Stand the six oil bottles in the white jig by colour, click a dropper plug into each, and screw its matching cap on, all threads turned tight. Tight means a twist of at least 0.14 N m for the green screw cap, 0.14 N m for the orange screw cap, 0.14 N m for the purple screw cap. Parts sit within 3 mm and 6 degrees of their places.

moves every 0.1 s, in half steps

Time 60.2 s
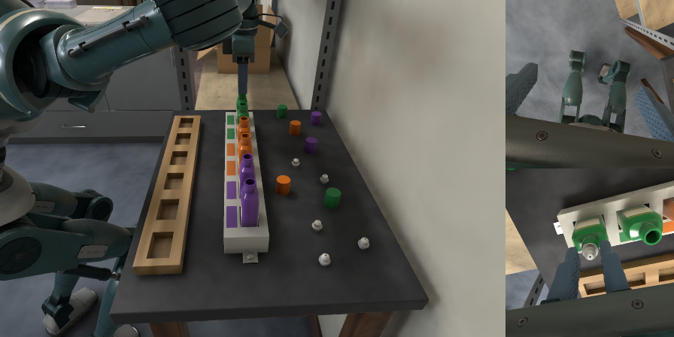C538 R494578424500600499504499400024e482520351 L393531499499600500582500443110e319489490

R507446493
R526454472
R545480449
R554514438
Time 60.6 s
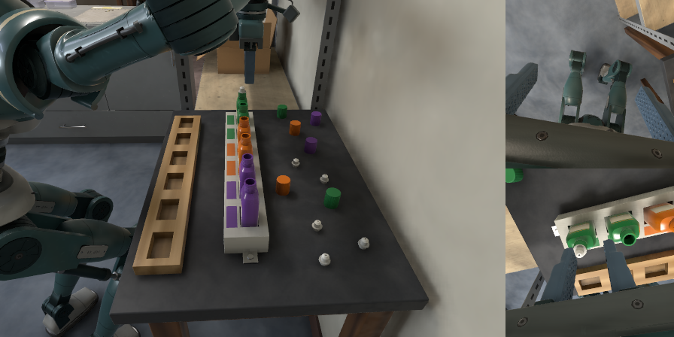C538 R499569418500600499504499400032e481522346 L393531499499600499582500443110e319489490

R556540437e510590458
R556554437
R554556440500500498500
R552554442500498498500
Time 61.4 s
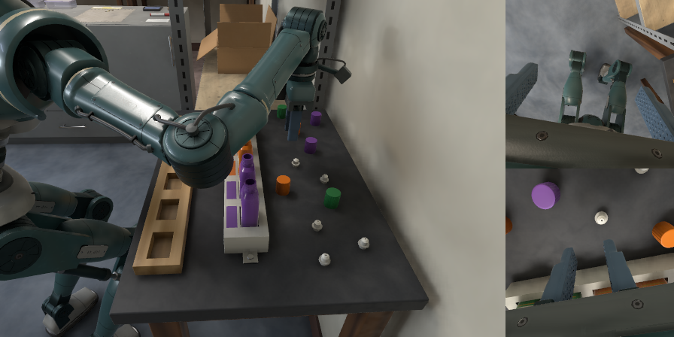C538 R521589393499600500505500400032e480563336 L393532499499600499582500443110e319489490

R521542477e490508487
R509524491
hold
R500500500
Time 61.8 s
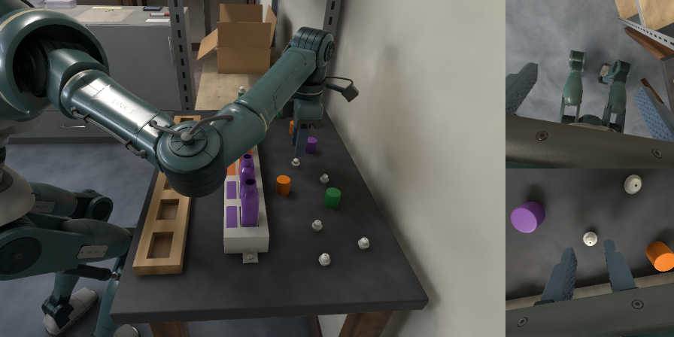C538 R525597389500600499505499400032e479565334 L393531499499600499582500443110e319489490

hold
R500504500
R500518500
R498532500
R498534498
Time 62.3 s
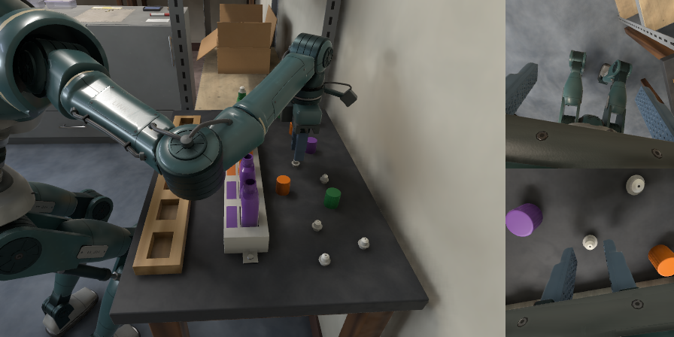C538 R525599389500600499505499400032e478566334 L393531499499600500582500443110e319489490

R500528500500500500488
R500518500
R500510500
hold
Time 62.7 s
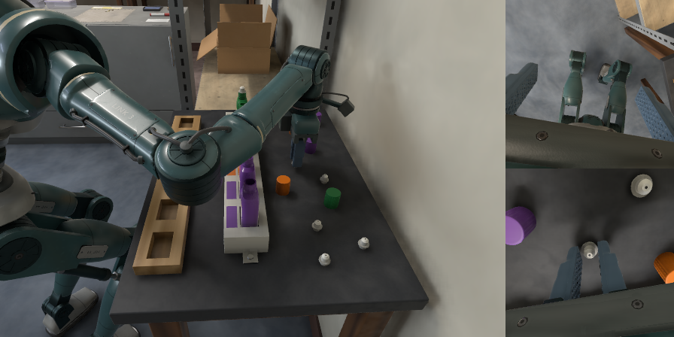C538 R525605389500600499505499400020e478568334 L393531499499600500582500443110e319489490

hold
R500500500500500500487
hold
hold
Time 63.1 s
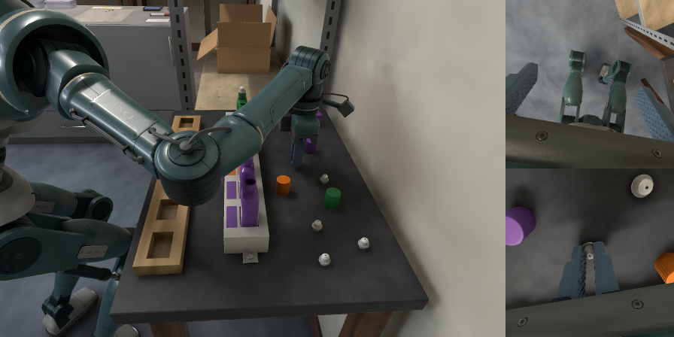C538 R525605389500600499505499400010e478568334 L393531499499600500582500443110e319489490

hold
hold
hold
R500496500 L500496500
R500486500e500484500 L500486500e500486500
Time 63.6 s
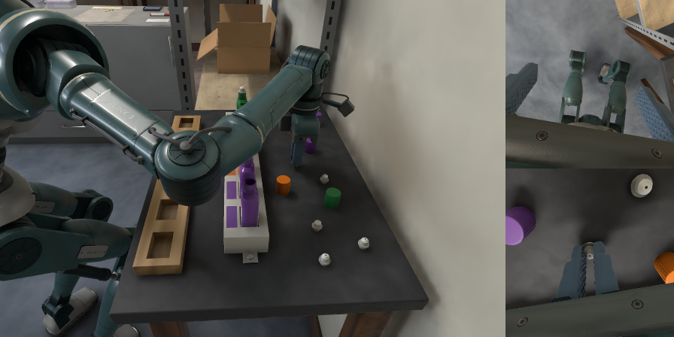C538 R525604389500600499505499400011e478568334 L393531499499600499582500443110e320489490

R500472500e500468500 L500472500e500470500
R500460500e500458500 L500460500e500460500
R500450500e502456502 L500450500e502458500
R500450500e502456502 L500450500e502456500
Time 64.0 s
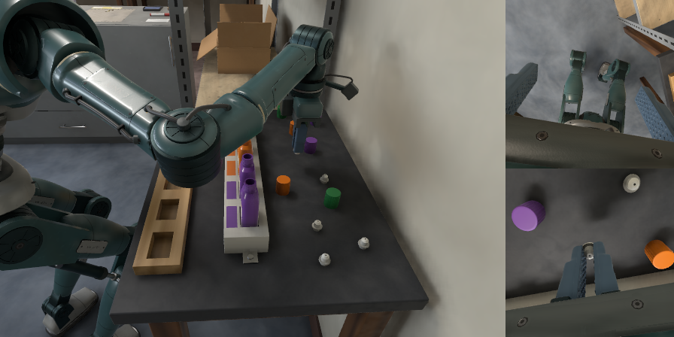C538 R525594389500600499505499400011e478560334 L393521499499600500582500443110e320481490

R500454500e500458500 L500456500e500458500
R500460500e500458500 L500460500e500458500
R500458500e500458500 L500458500e500458500
R500462500e500460500 L500460500e500458500
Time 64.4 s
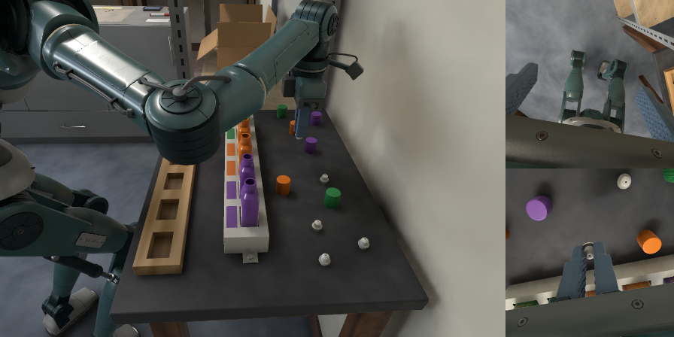C538 R525585389500600499505499400011e478550334 L393512499499600499582500443110e320472490

R500460500e500458500 L500460500e500458500
R500460500e500458500 L500460500e500458500
R500460500e500458500 L500460500e500460500
R500468500e498462500 L500468500e498462502
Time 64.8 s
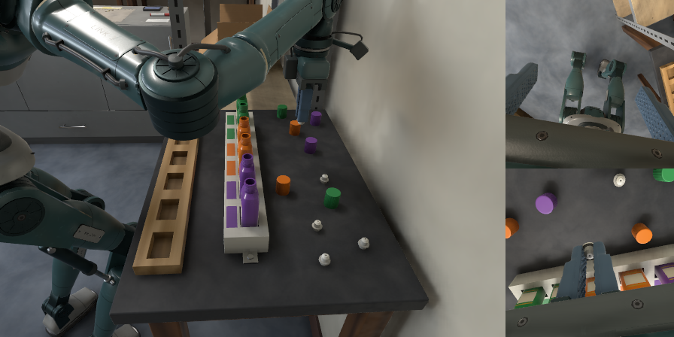C538 R525576389500600499505499400011e478541334 L393503499499600500582500443110e320462490

R500482500e498474498 L500482500e498470502
hold
hold
hold
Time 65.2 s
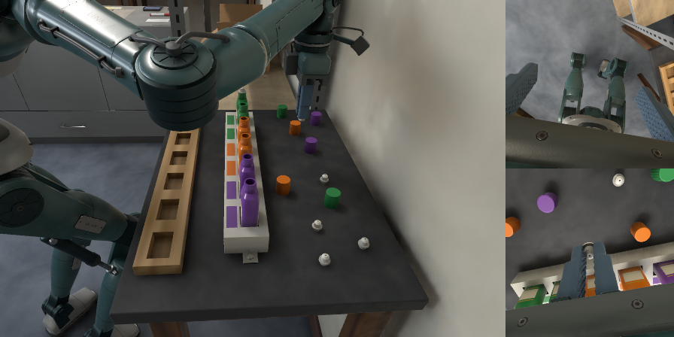C538 R525575389500600499505499400011e478538333 L393502499499600499582500443110e319459490

hold
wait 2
R500498502
R499498506
R496496513500498500500e505498505
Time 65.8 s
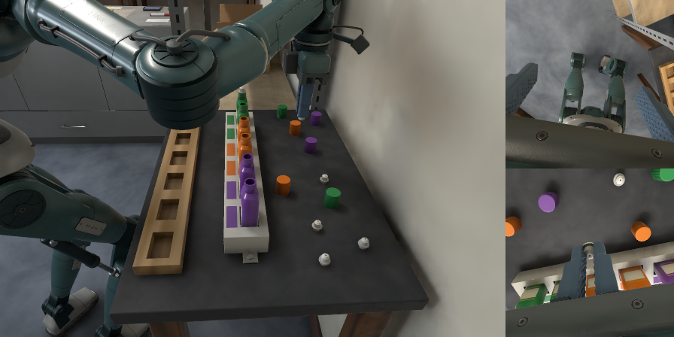C538 R525575389500600499505499400011e478537334 L393502499499600500582500443110e319459490

R493496519500496500500e507498509
R491496524500496500500e507494509
R492494525500496500500e510490511
R490492530500494500500e512488514
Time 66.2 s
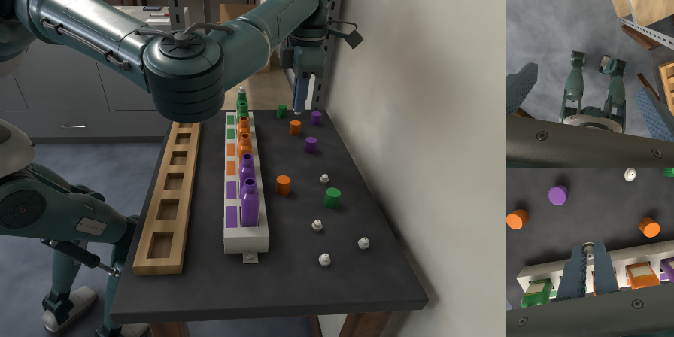C538 R523574394500600499508499400011e480536336 L393501499499600500582500443110e319459490

R486492530500494500500e510488511
R486490530500494500500e509482509
R486490530e510486511 L500500500
R486488528502496500500e510488513
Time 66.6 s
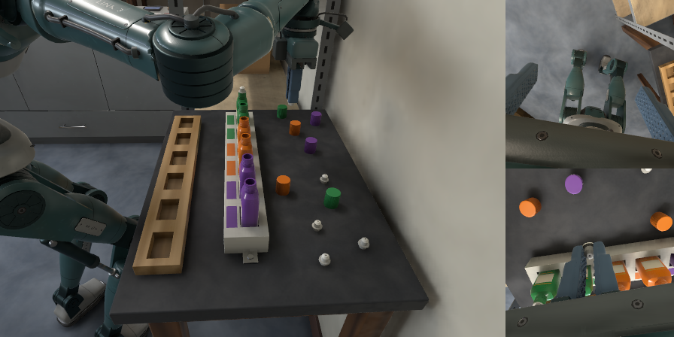C538 R520572401500600498512498401011e482532339 L393501499499600500582500443110e319459490

R485488524502494500500e508492511
R485490522e508496513
R483490525500496500500
R478486529500494500500
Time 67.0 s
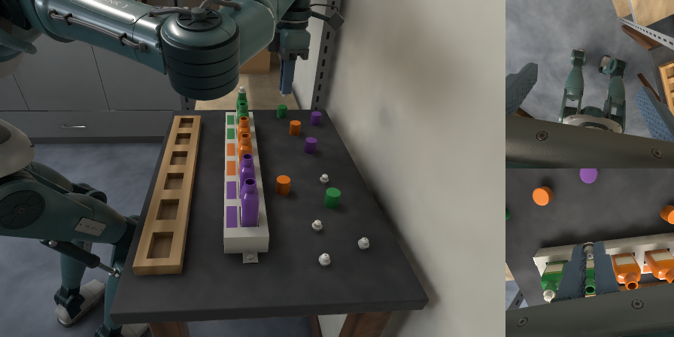C538 R517569406500600499515499401011e484532341 L393502499499600500582500443110e319459490

R472480530500494500500e509510521
R470478527e510482515
R470482518500498502500e507466503
R473484510e501466492
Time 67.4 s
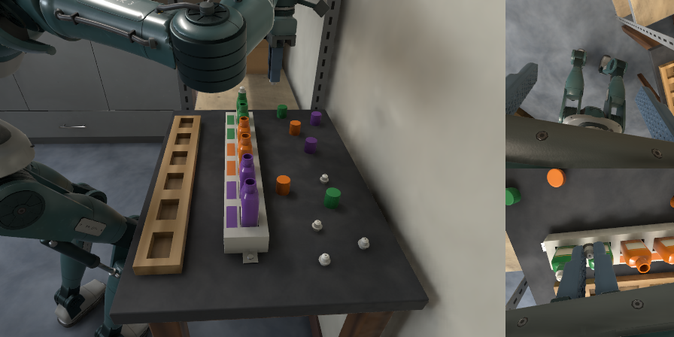C538 R510565412500600499518499402011e486530344 L393502499499600500582500443110e319459490

R474488504500502500500e501464490
R478492499500504500500e499470490
R479492497500504500500e496478486
R479496493500504500500e496482486
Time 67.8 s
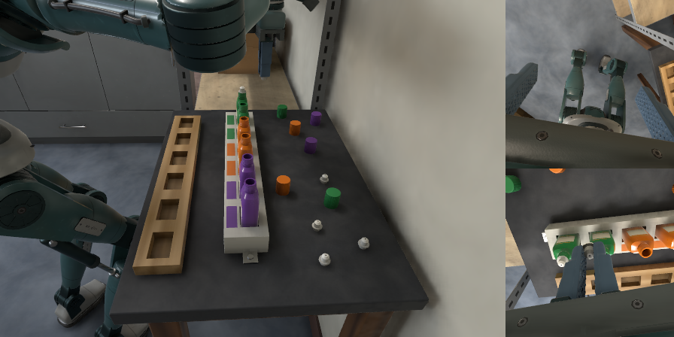C538 R505563412501600499516499401011e485523342 L393501499499600500582500443110e319459490

R480498491500504500500e492484485
R480500491500506502500e492486485
R480500491500506502500e492488487
R482502490500506500500e492490487
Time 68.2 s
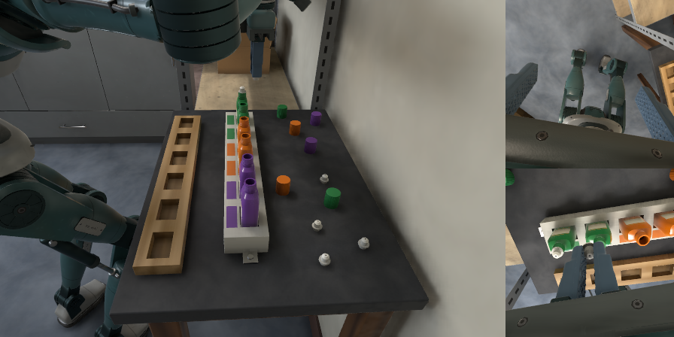C538 R501563410500600499512499401011e483520339 L393502499499600499582500443110e319459490

R483502492500504500500e492494489
R485502492500504500500e495492491
R487504492500506500500e494492489
R487504494e495504491 Le500498500
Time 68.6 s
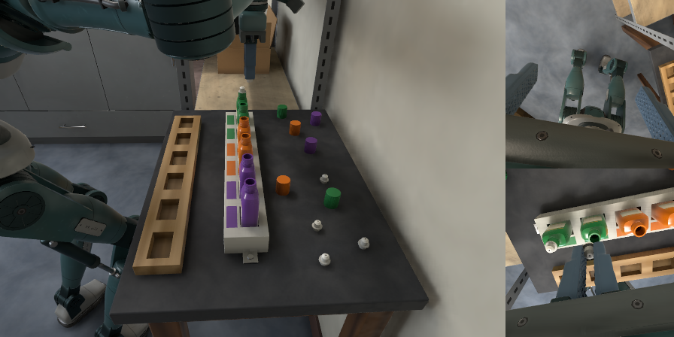C538 R498563408501600499508499400011e482518336 L393501499499600499582500443110e320459490

R487504496500504500500e499508494
R487502496e499506494
R491502495e499502496
R495502497500502500500e500500498
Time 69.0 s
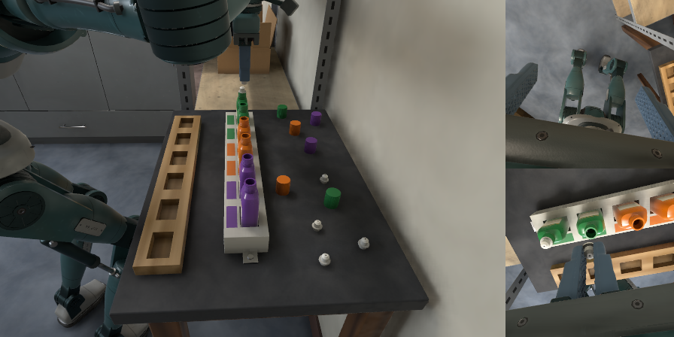C538 R495564407501600499506499400011e481519335 L393501499499600500582500443110e320459490

Re502500500
R498500500
hold
R500500500
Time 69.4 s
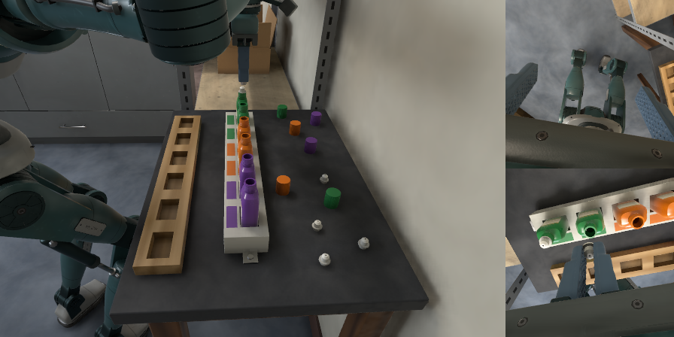C538 R495564407501600499506499400011e481519335 L393501499499600500582500443110e320459490

hold
R500502500
R500514500500500502500
R500526498
R502526498
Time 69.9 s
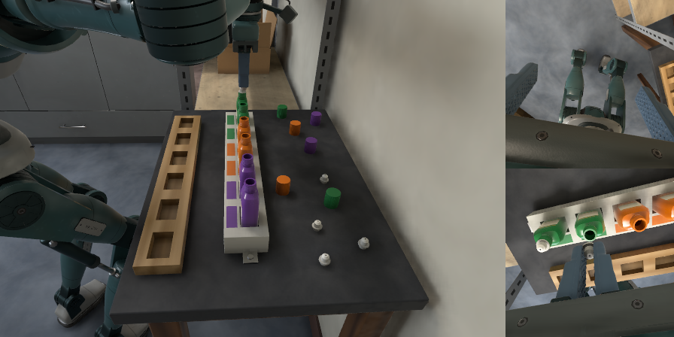C538 R495567407500600499506499400011e480519334 L393501499499600499582500443110e319459490

R500518500
R500508500
hold
hold
hold
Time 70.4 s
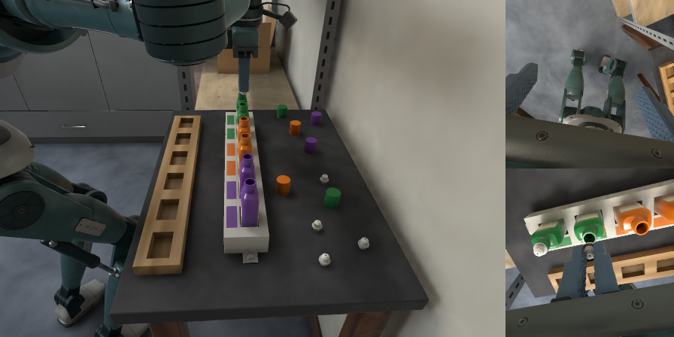C538 R495570407500600499506499400011e480519334 L393501499499600500582500443110e319459490

R500520500
R498536500498500500500
R498534500
R500526502
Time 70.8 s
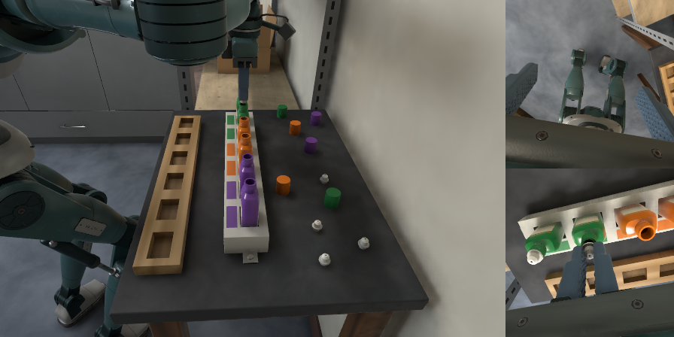C538 R495575407500600498506498400011e480519334 L393501499499600500582500443110e319459490

R500524500
R500524500
R500524500
R500530500
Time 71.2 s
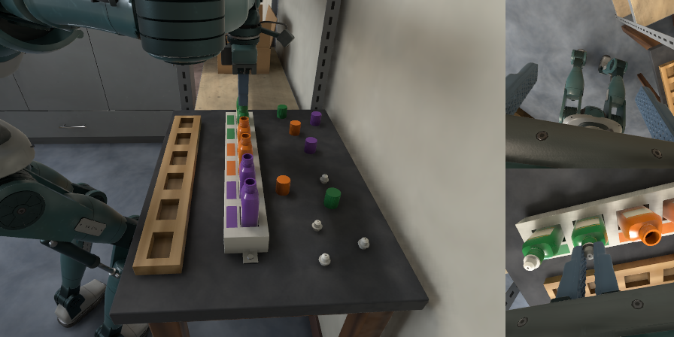C538 R495578407501600499506499400011e480519334 L392501499500600500582500443110e319459490

hold
R500526500
R500514500
R500498500
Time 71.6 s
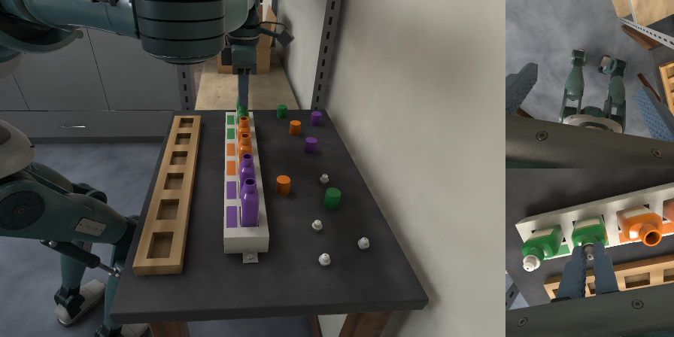C538 R495578407500600499506498400011e480519334 L392502499500600500582500443110e319459490

R500484500
R500474500
R500480500
hold
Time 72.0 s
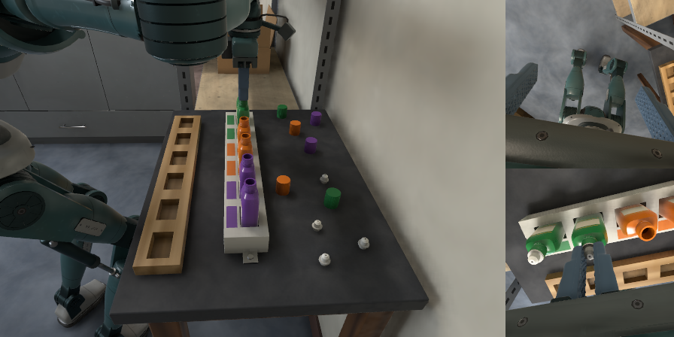C538 R495574407500600498506498400011e480519334 L393501499499600500582500443110e320459490

R500498500
hold
hold
hold
hold
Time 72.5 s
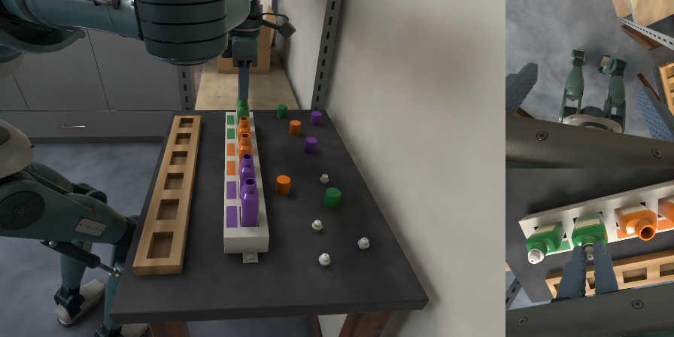C538 R495574407500600498506498400011e480519334 L393501499499600500582500443110e320459490

R500512500
R500522500502500498500
R500518500
R500510500500500500514
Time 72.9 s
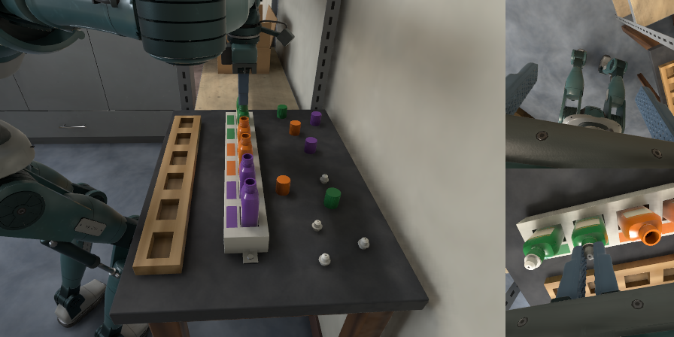C538 R495577407501600499506499400011e480519334 L393501499499600500582500443110e320459490

hold
hold
hold
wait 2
R502472500500500500508
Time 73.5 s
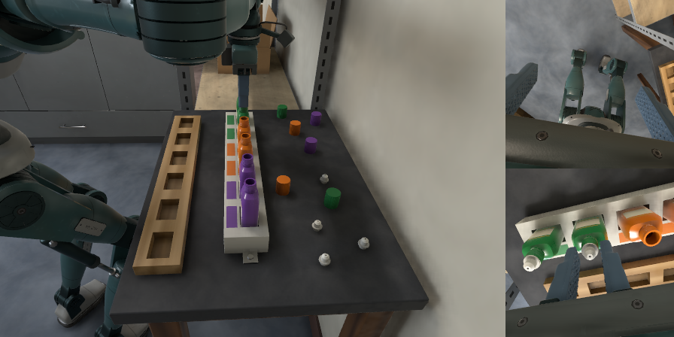C538 R495578407500600499506499400025e480519334 L393501499499600500582500443110e320459490

R509446495
R531446477
R553464462
R567494450
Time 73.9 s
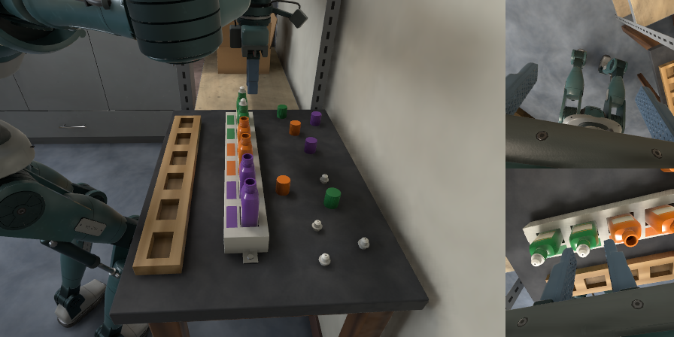C538 R501568403500600499506499400033e479518332 L393501499499600499582500443110e320459490

R573520445
R573534447
R573536447
R571536447e497504494
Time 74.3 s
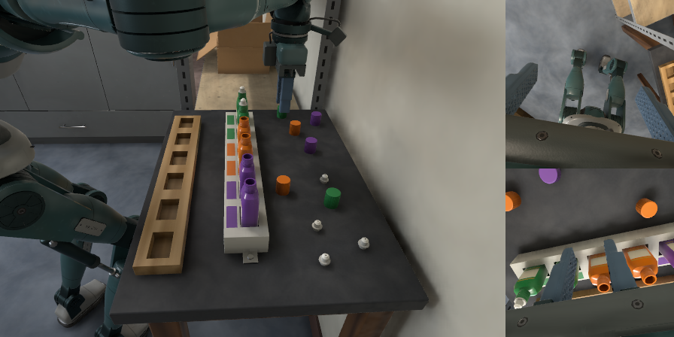C538 R515573392499600499506499400033e476516329 L393501499499600500582500443110e319459490

R571536447e502508502
R569540449
R566548452
R555560460
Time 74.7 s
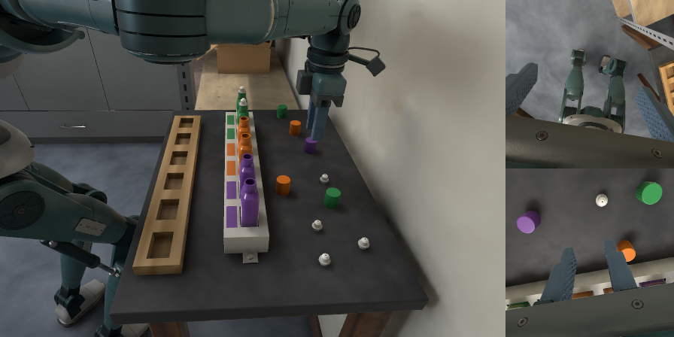C538 R532583379499600499506499400033e477518330 L393501499499600500582500443110e319459490

R544570467
R527564480
R513550490
R502526498
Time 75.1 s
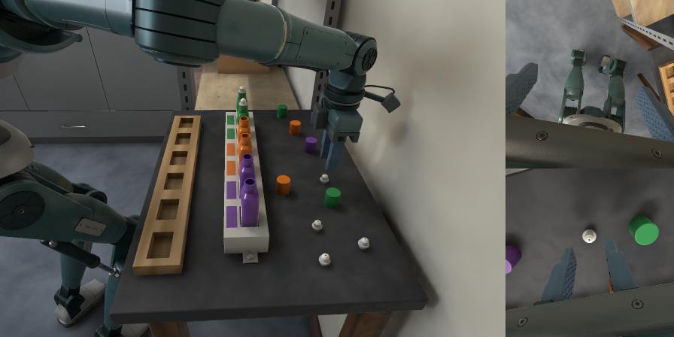C538 R539596374499600499506499400033e480520334 L393501499499600500582500443110e319459490

hold
R500500500
hold
R500504500
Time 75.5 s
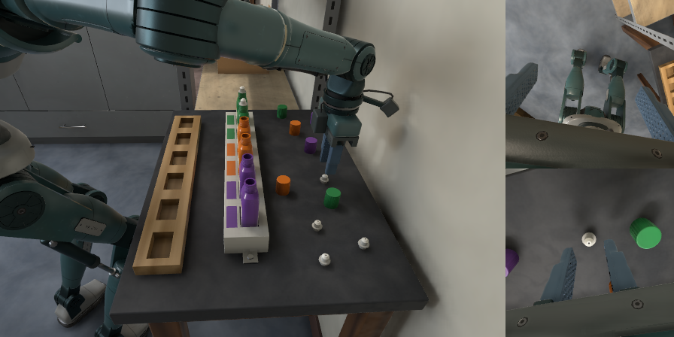C538 R539597374499600499506499400033e480520334 L393501499499600500582500443110e319459490

R500518500
R500532502
R498534502
R498528500500500500487
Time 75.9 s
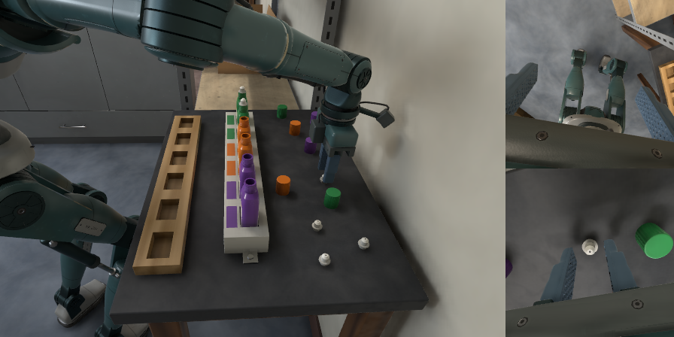C538 R538603375499600499506499400033e481521335 L393501499499600500582500443110e320459490

R500516500
R500508500
hold
hold
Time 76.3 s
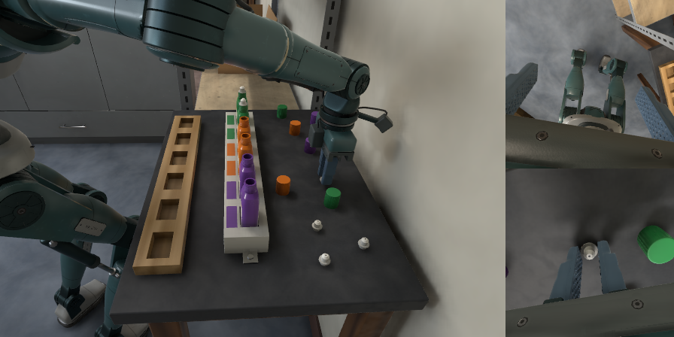C538 R538605374499600499506499400020e481522336 L393501499499600500582500443110e320459490

R500500500500500500487
hold
hold
hold
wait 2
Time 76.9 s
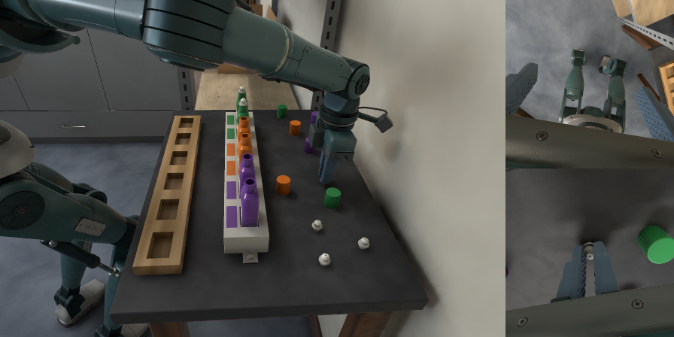C538 R538605374499600499506499400011e481522336 L393501499499600500582500443110e320459490

R498472500
R494440503
R483420507
R469414513
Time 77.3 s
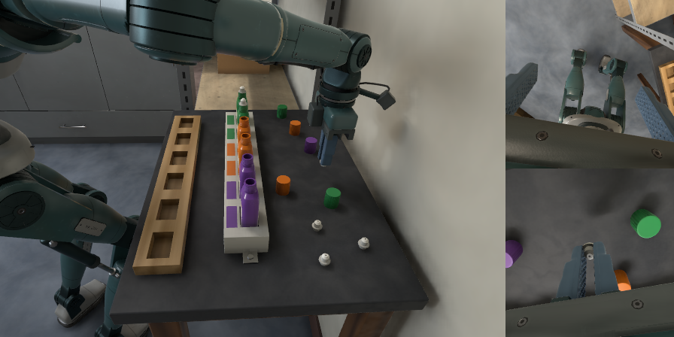C538 R536592376500600499506499400011e479519332 L393501499499600500582500443110e320459490

R454420517
R439428523e473488468
R427442527e473496470
R421450530e476492475
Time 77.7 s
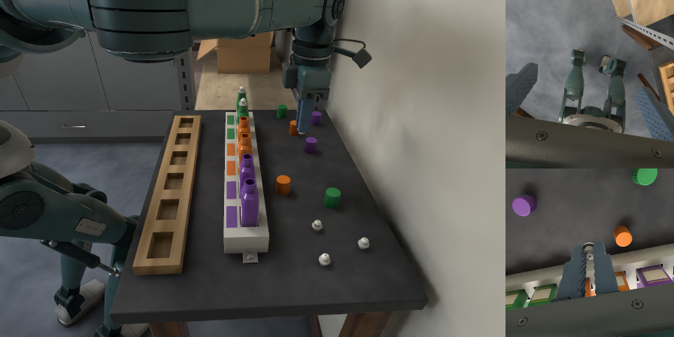C538 R524578380500600499506499400011e473516326 L393501499499600500582500443110e320459490

R417460530e479490479
R414464531e481490483
R412466531e484494484
R416472530e491498491
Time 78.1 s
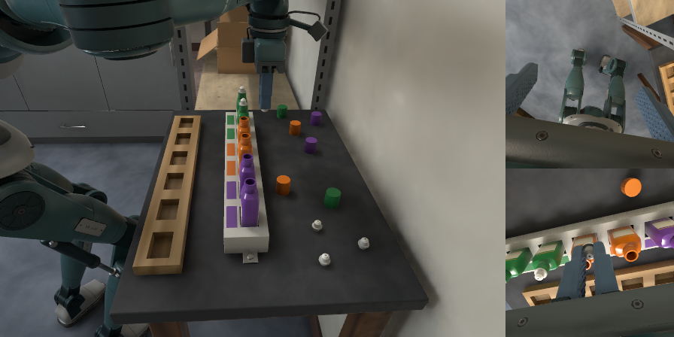C538 R506569386501600498506498400011e469514322 L393501499499600499582500443110e320459490

R437492523e495500495
R458510516
R479512507
R494506503
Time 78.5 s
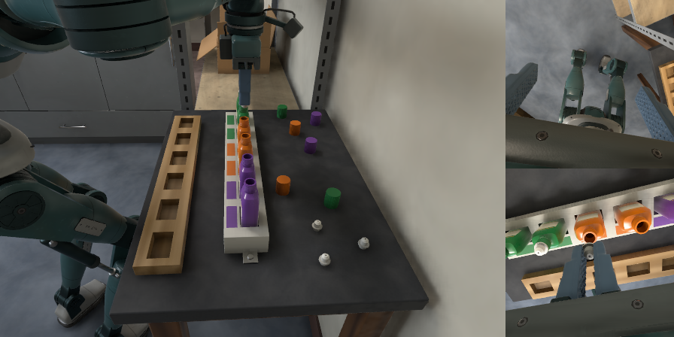C538 R496569390500600498506498400011e468514321 L393501499499600500582500443110e319459490

hold
hold
R500520500
R500538498
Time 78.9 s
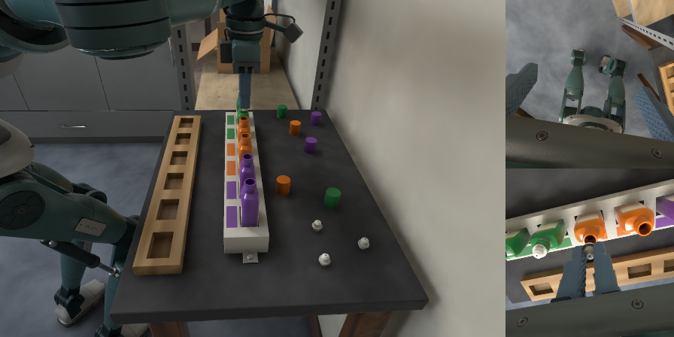C538 R496573390500600498506498400011e469514321 L393501499499600500582500443110e319459490

R500536498
R500526500
R500522500
R500522500
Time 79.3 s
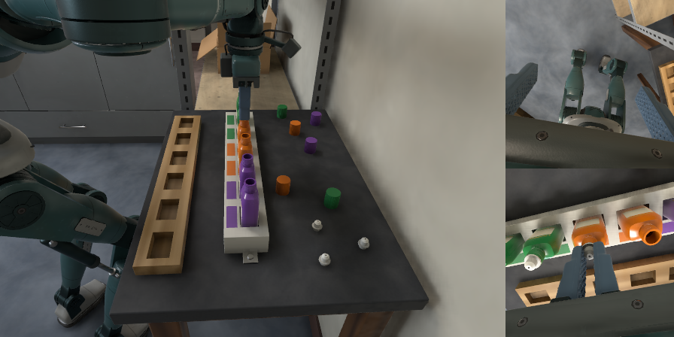C538 R496577390500600499506499400011e469514321 L393501499499600500582500443110e319459490

R500524500
R500530500
hold
R500526500
R500514500
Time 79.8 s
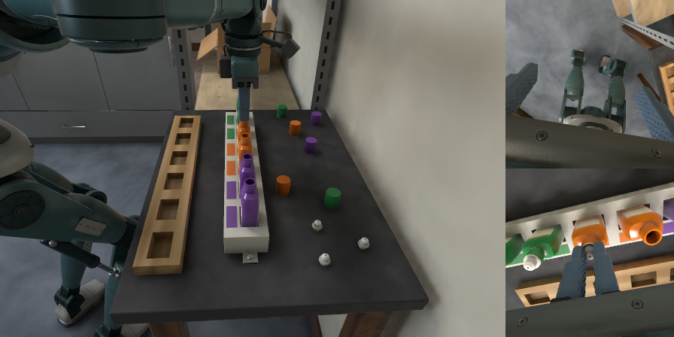C538 R496578390501600499506499400011e469513321 L392502499500600500582500443110e319459490

R500498500
R500484500
R500474500
R500480500
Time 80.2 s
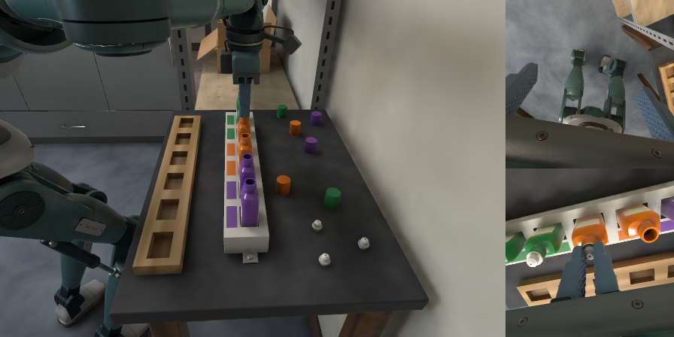C538 R496576390500600499506499400011e469513321 L393502499499600499582500443110e320459490

R500492500
hold
hold
R500510500
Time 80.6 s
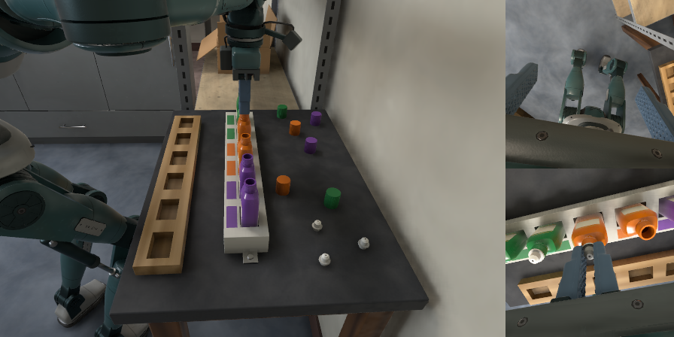C538 R496574390500600498506498400011e468513321 L393501499499600500582500443110e320459490

R500522500
R500520500
R500510500500500500513
hold
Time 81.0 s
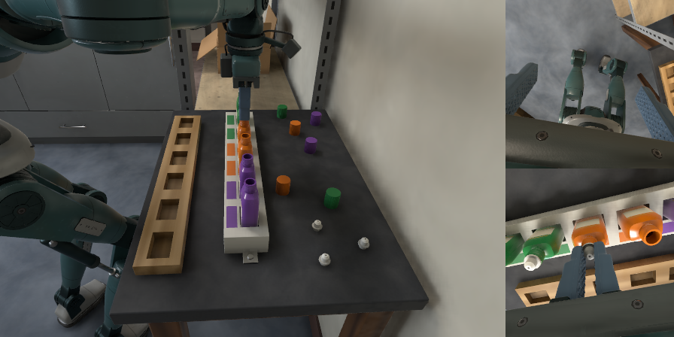C538 R496578390500600499506499400016e469513321 L393501499499600500582500443110e319459490

hold
hold
hold
hold
R502470498500500500509e495504495
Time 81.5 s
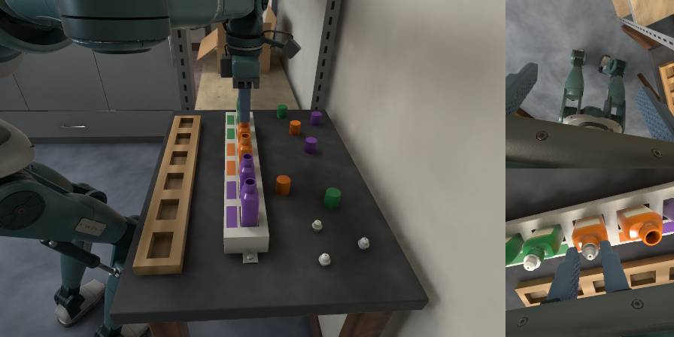C538 R496577390500600498506498400024e469513321 L393501499499600499582500443110e319459490

R509442493500502500500e493506493
R526438472e486502488
R545452451500504500500
R559478435
